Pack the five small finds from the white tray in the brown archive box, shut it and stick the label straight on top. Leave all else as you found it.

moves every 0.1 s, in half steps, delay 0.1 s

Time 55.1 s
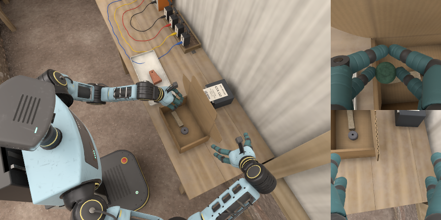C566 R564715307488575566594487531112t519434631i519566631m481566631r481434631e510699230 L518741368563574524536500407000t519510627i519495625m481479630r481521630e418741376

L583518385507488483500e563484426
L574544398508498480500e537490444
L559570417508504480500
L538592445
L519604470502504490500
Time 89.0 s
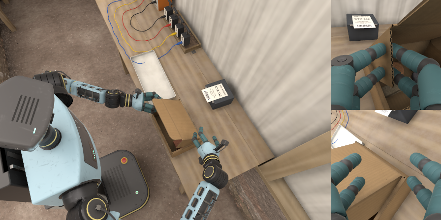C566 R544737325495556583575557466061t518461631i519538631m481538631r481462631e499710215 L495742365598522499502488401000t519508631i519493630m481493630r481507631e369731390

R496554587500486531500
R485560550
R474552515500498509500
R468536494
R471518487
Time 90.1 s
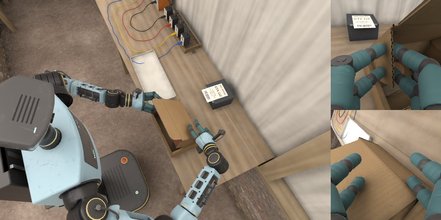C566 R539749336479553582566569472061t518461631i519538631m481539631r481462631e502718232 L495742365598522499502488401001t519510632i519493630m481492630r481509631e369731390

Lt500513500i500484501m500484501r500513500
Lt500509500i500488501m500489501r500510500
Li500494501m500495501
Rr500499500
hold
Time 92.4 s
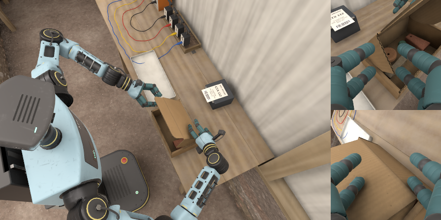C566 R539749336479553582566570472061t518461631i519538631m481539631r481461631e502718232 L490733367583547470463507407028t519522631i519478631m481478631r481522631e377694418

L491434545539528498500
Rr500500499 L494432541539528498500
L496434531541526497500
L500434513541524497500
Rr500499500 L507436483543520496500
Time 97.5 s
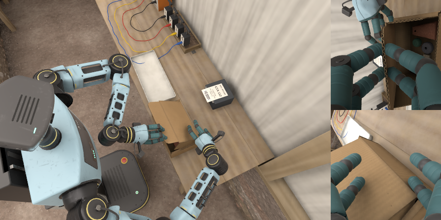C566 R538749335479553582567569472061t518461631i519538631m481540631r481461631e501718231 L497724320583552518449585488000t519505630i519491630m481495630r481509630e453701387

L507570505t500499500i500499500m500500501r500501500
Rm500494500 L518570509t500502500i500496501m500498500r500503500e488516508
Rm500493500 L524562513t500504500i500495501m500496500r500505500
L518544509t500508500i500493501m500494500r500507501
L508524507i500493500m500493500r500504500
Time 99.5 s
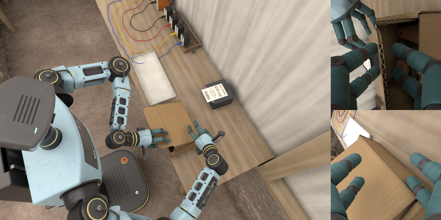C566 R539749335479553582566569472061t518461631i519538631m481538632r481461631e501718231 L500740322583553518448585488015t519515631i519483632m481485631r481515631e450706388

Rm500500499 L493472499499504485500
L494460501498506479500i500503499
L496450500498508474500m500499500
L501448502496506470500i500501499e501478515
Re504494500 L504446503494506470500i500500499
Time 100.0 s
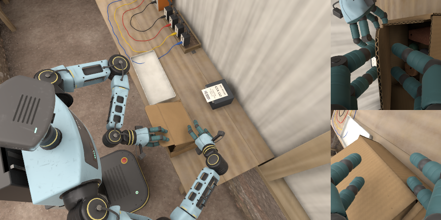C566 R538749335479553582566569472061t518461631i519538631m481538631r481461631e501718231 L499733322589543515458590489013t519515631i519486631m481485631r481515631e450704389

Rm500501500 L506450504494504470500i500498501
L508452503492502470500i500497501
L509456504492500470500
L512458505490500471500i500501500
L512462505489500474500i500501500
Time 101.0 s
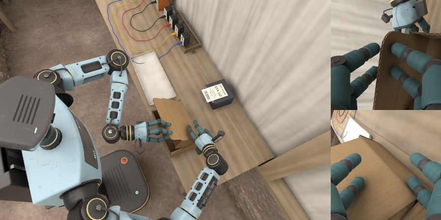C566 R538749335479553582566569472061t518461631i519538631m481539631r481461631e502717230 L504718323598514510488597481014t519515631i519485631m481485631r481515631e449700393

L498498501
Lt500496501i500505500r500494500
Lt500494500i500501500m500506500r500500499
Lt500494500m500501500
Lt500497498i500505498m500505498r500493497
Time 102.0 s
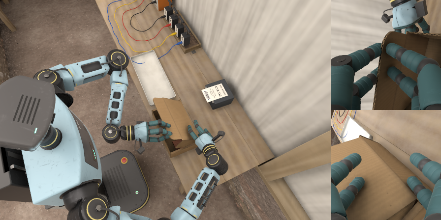C566 R539749335479553582566570472061t518461631i519538631m481538631r481461631e502717230 L504718323598515510488597480000t519507630i519491631m481493630r481509631e449700393

Rm500501500r500501500 L485512496509502500500i500520489m500520489
L482516496511502499500t500488494
L482518496511500499500
L483520497511500499500
L486522498512500501500
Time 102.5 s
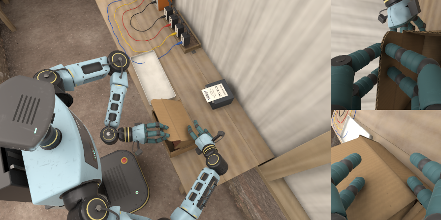C566 R538749335479553582566570472061t518461631i519538631m481539631r481461631e502717230 L501721322599514510487598486000t519506629i519491631m481493630r481509631e450700392

L486524498512502501500
Rr500500501 L488526499512502501500t500490495i500522488
L491526500512502501500
hold
Rm500499501
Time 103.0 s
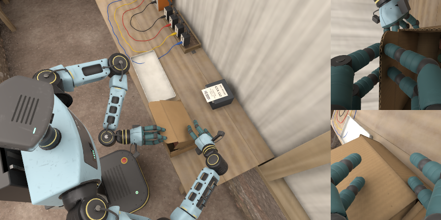C566 R538749335479553582567569472061t518461631i519538631m481540631r481461631e502717231 L498726321599514510487599493000t519505629i519491631m481494630r481509631e450702390

Lt500491496m500518490r500477487
hold
Rm500498500
hold
Rm500497500 L502510504504498500500t499491496i500525486m500520489r500475486
L500520504508498503500i500525485m500521488r500474484e504500496
L500532504510498506500e504502494
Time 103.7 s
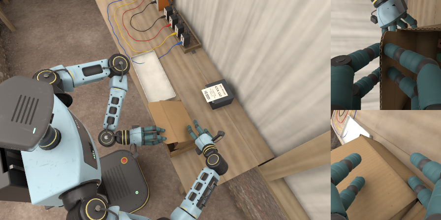C566 R538749335479553582567569472061t518461631i519538631m481540631r481461632e502717231 L498727321599514510487599495000t519504629i519491631m481494630r481509631e450702390

Rm500496500 L503536505511498513500
L505536506508498516500
L510532506504496518500
Rm500493499 L513528507503494519500t500495498i500513494m500511495r500487493
Rm500492499 L515524508501494520500t500499500i500499501m500500501r500501500
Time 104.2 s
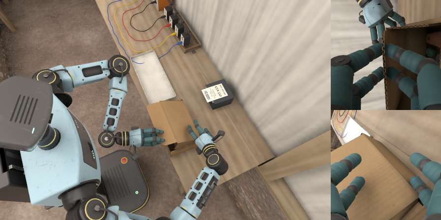C566 R539749335479553582567569473061t518461631i519538631m481543631r481461632e502717231 L497732321597521511479598499000t519505629i519492629m481494629r481508630e450703389

Rm500491499 L513520507499494521500t500500499i500497501m500498500r500502500
Rm500491500 L510516506496494520500
Rm500492500 L505514502494494519500t500500499i500498500m500500499r500502500
Rm500494500 L501512502494496519500t500502500i500497500m500499499r500504500
L498510501494496519500t500508501i500494500m500494500r500506500
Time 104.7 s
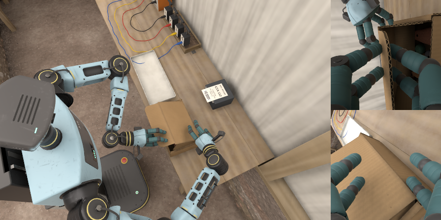C566 R539749335479553582567569472061t518461631i519538631m481537631r481461632e502717231 L499736322593534514466594497002t519507629i519488630m481490630r481510630e449705389

L498508501494496519500t500508502i500493501m500493501r500506501
Rm500496500 L500508500496496518500t500507502i500493501m500493501r500505501e500500504
L501508502496498518500t500504501i500495500m500494500e500496504
Rm500497500 L501508502496498518500t500503500m500496500r500502500e500496504
L504508503496498518500t500502500m500498500
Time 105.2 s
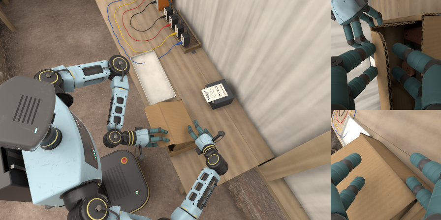C566 R539749335479553582566569472061t518461631i519538631m481537631r481461632e502717230 L499739322587547514453588492022t519516631i519478631m481480631r481517631e449705390

Rm500497500 L504508503497498513500
Rm500498500 L501504502497498508500i500502500m500501501
Lm500502500
L498500501i500503500m500503500
Rm500498500 Li500503500m500504500
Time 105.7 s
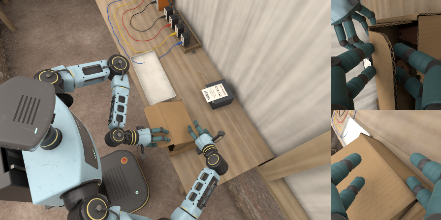C566 R539749335479553582566569472061t518461631i519538631m481538631r481461632e502717230 L499740322584553515448585490023t519517631i519478631m481479631r481517631e449705390

Li500504500m500504500
L498498501m500504500
Rm500499500 L491482500i500503500m500504500
L486460498502502499500t500497500i500501499m500502499r500497500
L483436497t500497499i500507498m500508497r500494498
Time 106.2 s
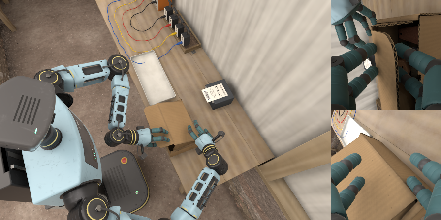C566 R539749335479553582566569472061t518461631i519538631m481538631r481461632e502717230 L499738322583553515448585490020t519517631i519481631m481482632r481517631e449705390

L486422498500504500500t500490496i500516494m500516493r500485494e510468502
L490426498t500486494i500524490m500524489r500477489
Rm500499500 L496438500t500501502i500500502m500498502r500502502
Rm500501500 L498458501t500503502i500500501m500499502r500498500
Lt500500501i500504498m500503499r500492497
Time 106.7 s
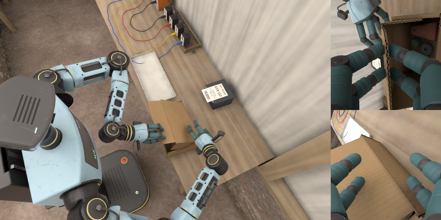C566 R538749335479553582566570472061t518461631i519538631m481538631r481461632e502717230 L497725322584553513447585491003t519509629i519491629m481493628r481510629e450700391

Lt500503501i500496501m500494502r500504501
Lt500498501i500496502m500500502r500504502
Lm500495502
Lt500497501i500497501m500497501
Lt500496500
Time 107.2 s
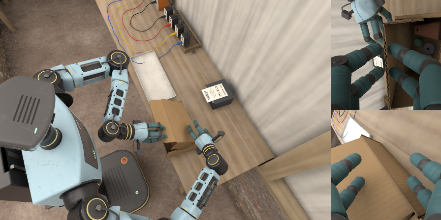C566 R538749335479553582566570472061t518461631i519538631m481538631r481461632e502717230 L498723322584553513447585491006t519509631i519487631m481490631r481513631e451699390

Lt500496500
Lt500499499i500503499m500503499r500496499
Lt500495497i500512496m500512496r500488495
Lt500489494i500520491m500520491r500479490
Lt500486492i500524487m500523487r500477487
Li500521489m500520489r500480489
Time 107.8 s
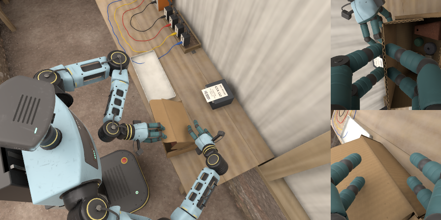C566 R538749335479553582566570472061t518461631i519538631m481539631r481461632e502717230 L498723322584553513448585491000t519505629i519490630m481493629r481508629e451699390

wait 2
R495498507500504500500 L498498501501500493500t500485492i500525486m500523486r500477486
R491498513500506500500 L501498502501500488500t500484491i500526485m500524485r500476485
R488498517500510500500 L504498503502498481500
R488498517500510500500 L506498504500498478500
R493498513 L506500504501498475500i500526484
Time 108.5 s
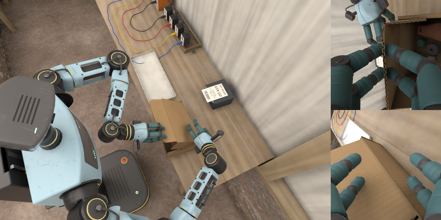C566 R538749337481553583565570470061t518461631i519538631m481539631r481461632e501717230 L498723322586549514452587491000t519504629i519491629m481494629r481507629e451700390

L507502505500498473500
L506506504500498473500
L504508504500500473500e501498497
L502510504500500473500
L499514503502502472500m500526484r500478487
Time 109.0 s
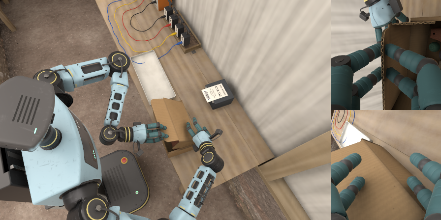C566 R537749338484553583564570468061t518461631i519538631m481539631r481461632e501717230 L500723322593533515468594492000t519504629i519491629m481493629r481506628e451700390

L499518503503502474500
L499524503504502478500
L501528502506504486500
L501534502509504491500
L502536504509504496500
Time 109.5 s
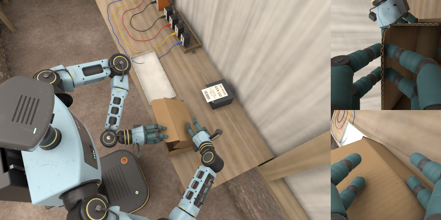C566 R537749338484553583565570468061t518461631i519538631m481539631r481461632e501717230 L500726323598516515484599495000t519504629i519491630m481492630r481505628e451701389

L504538504511504499500
L510536506510504502500e502496499
L512534505511504504500e502496499
Rm500497500 L512526505
Rr500500499
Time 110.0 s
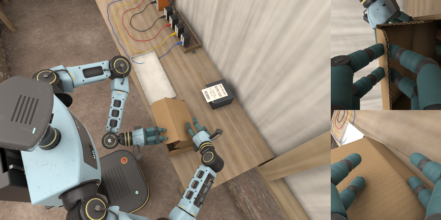C566 R537749338484553583565569469061t518461631i519538631m481541631r481461632e501717231 L500733323598513514487599503000t519505630i519492629m481493629r481506629e451702388

Lt500482489i500524486m500524485
Rm500496500r500499499
hold
Rm500495500
L505508502t500483490i500521488m500522488r500478487
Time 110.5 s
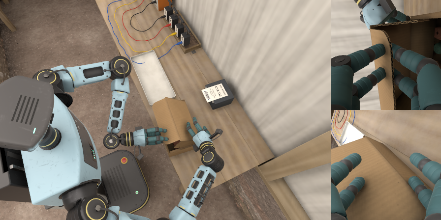C566 R537749338484553583565569469061t518461631i519538631m481541631r481461631e501717231 L500734323598513514486599505000t519506630i519493629m481494628r481507630e452703387

Rm500495500 L506516504501502502500i500520489m500520489r500479488
Rr500500501 L509524504499502503500t500484491i500519490m500519490r500480489
Rm500495500 L509528504497504504500i500518490r500481489
Rm500494500 L509528504495504507500t500492496i500509496m500510496r500490495
L509528504491504509500t500499500i500501500m500501500r500499500
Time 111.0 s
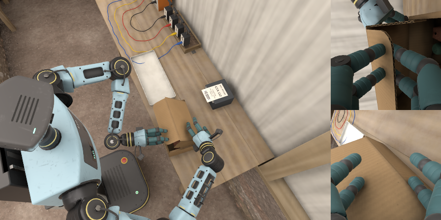C566 R537749338484553583565569469061t518461631i519538631m481541631r481461631e501717231 L501736323598512514487599505000t518507630i519493629m481493628r481507630e451704387

L509526504488504513500t500502500i500498500m500499501r500502500
Rm500492500 L509522504488504517500t500503499i500496500m500498501r500503499
L506514504490504521500t500499498i500499499m500502500r500500499
L503510501490504525500t500499498i500498500m500502500r500501499e495484521
L500506500491504527500t500506498i500492501m500496501r500507499
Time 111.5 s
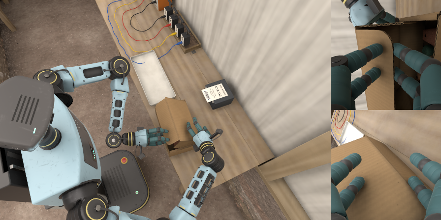C566 R538749338484553583565569469061t518461631i519538631m481540631r481461631e501717231 L501740324597519512481598500009t518514632i519489629m481485629r481513631e449705389

Rm500492500 L500504500492504529500t500508499m500495502r500509500
L500500500494502528500t500508499i500493502m500494502r500509500
Rm500492499r500501499 L497496499496502527500t500503500m500494502r500505500
L497496499496502527500t500499500m500495502r500500501
L497494499496502527500t500498501m500496502r500498500
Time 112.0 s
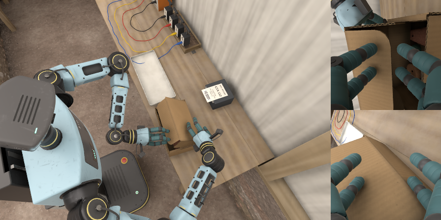C566 R538749338484553583565569469061t518461631i519538631m481539631r481460631e501717230 L501741324593536510464593497025t518522630i519481631m481478630r481522631e449702392

L500496500497500526500t500500501i500503500m500501501
L500496500498500523500t500495499i500511497m500511498r500490497
L500496500498500519500t500489496i500519493m500520494r500482494e501484506
Lt500487495i500519492m500522492r500480492
Lt500503501i500492502m500497501r500505502
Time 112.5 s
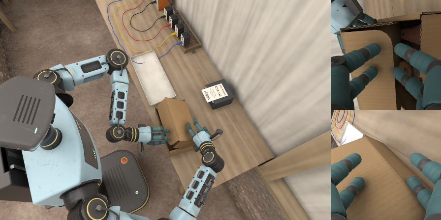C566 R538749338484553583565569469061t518461631i519538631m481539631r481461631e501717230 L501741324586550509450586495011t518516630i519489629m481484630r481515629e448700394

Rm500494500r500500501 Lt500508503i500485505m500487505r500513505
Lm500482506r500516505
Lm500484505r500509503
Rm500495500 Lm500487504r500502501
L501502502t500496500i500503500m500498502r500494499
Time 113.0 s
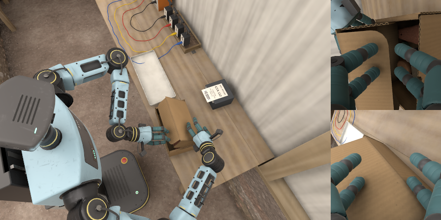C566 R538749338484553583565569469061t518461631i519538631m481538631r481461631e501717230 L500741324585553509448585495021t518519631i519482631m481483630r481521632e449699394

R492500502500500496500 L501508502t500497499i500506498m500505498r500492497
R489500501500500491500 L501516502498502501500t500491497i500515495m500516495r500484494
R488502499502500486500m500495500 L499524503t500486494i500522490m500524489r500478490
R487502500502498486500 L499530503t500487495i500520491m500522491r500480491
R487502500503498483500 L496530502500502500500t500496499i500508497m500509497r500491497
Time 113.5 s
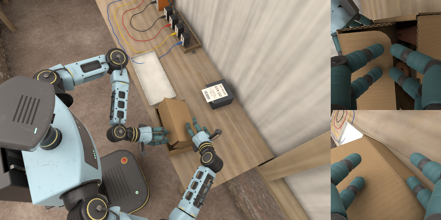C566 R537749338486553584568567469061t518461631i519538631m481538631r481461631e501717229 L501743324585553508448585495001t518510628i519493627m481492627r481509628e448700394

R486502498503496483500m500497500 L496528500t500507504i500488505m500490505r500508504
R486504498503494483500 L493528499t500507504m500488505r500508504
R486504498501492484500 L492528497
R486506498500490482500m500498500r500500499 L490530498m500488505e500510496
R485506496500488482500 L490530498i500498501m500489505
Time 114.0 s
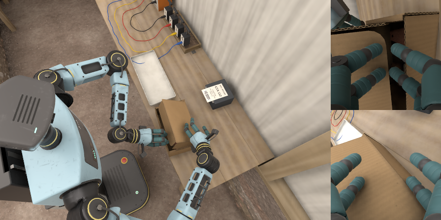C566 R536749338490553584575560472061t518461631i519538631m481537631r481461631e500718227 L500749324585552508448585495012t518514631i519487630m481492628r481514630e447703394

R487506496502488481500m500499500 L490528498m500488505
R487506496502488481500 L490526498m500489504
R487508496502488481500r500501500 L489526496m500489503
R487508496500488482500m500500501 L489522496t500505500i500495500m500484502r500511502
R488508495501488484500m500501500 L482500496m500484502r500515503
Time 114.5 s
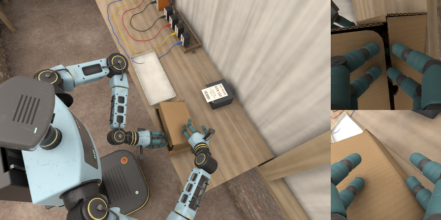C566 R534749337490553585584550478061t518461631i519538631m481537631r481461630e499718226 L498754323585552508448585495014t518515631i519485631m481486631r481508628e447705392

R488508495501488484500r500501501 L475470499m500485501r500511502
R488508495501488484500 L466444521499498503500m500488501r500503500e490472530
R488508495500488482500 L464430554499496503500e472456556
R491508496500488482500 L469434585499494503500m500499500e452444578
R491508496500488482500 L480444608499492503500m500507499e428440589
